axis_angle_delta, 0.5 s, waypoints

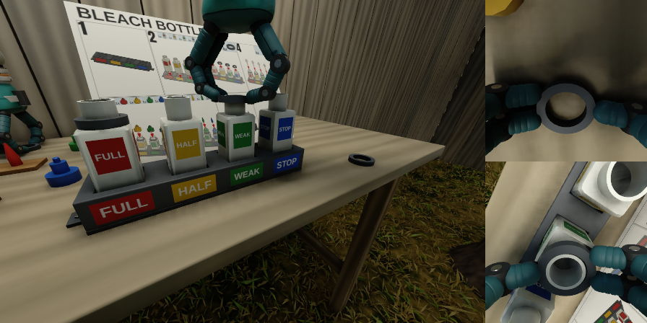R 447 12 121, -5 6 -100, 45 89 3, 37, tips 0 -28 129, 12 25 130, -12 26 131. L 579 515 0, -1 -1 -100, 94 35 -2, 38, tips 0 29 129, 12 -26 131, -12 -26 131. Base. Head 0 25. Camera 188 0 148, 91 0 -42, 0 -100 0

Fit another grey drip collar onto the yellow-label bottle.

right position: 0.0 0.0 -0.6; rotation: -0.44 -0.90 0.01 2.2; gripper: 2.2; thumb: 0.0 0.5 -0.1; index: 0.0 -0.4 -0.1; middle: 0.0 -0.6 -0.2
left position: -0.1 -0.2 0.9; rotation: -0.34 0.93 -0.15 0.1; gripper: 2.2; thumb: 0.0 -0.6 -0.2; index: 0.0 0.4 -0.2; middle: 0.0 0.5 -0.2
base: 0.0 -0.1 0.0
